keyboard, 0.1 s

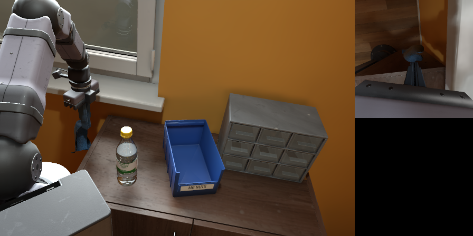R -267 694 786, 0 100 0, 40 0 92, 2. Camera 738, 6 62 78, 99 -10 0

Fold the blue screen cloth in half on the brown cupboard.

> a1 r17 s4 e1 x2
